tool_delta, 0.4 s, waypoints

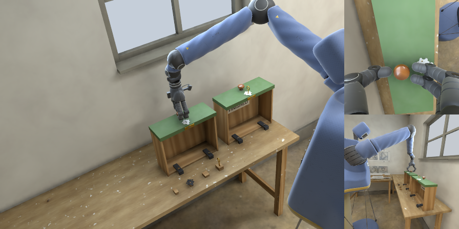R -101 970 1391, 0 100 0, 32 0 -95, 44, tips 0 -34 158, 15 32 160, -15 32 160. Base. Camera 1268, -8 57 82, 99 15 0

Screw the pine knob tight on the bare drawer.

R500501500500500402501t500500500i500500500m500501500 B500500500
